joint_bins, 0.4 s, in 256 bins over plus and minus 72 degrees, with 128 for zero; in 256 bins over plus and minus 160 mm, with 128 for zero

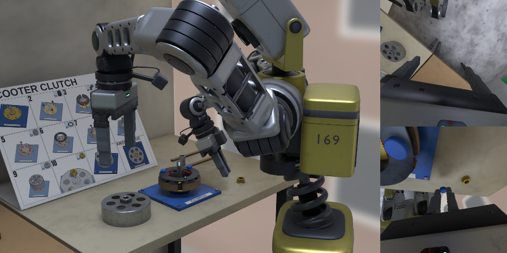R joints 91 75 -114 127 -82 88 52, 222 -293 60, -46 1 -89, -1 -100 0, 15. L joints -13 129 34 123 -50 82 -133, 318 247 296, 0 0 -100, 0 100 0, 110. Torso joints 433. Base. Camera -76 1138 618, 26 -92 -28, -96 -27 -1

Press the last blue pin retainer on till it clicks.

133 104 140 114 147 131 144 0 128 128 128 128 128 128 128 255 128 128 128 128
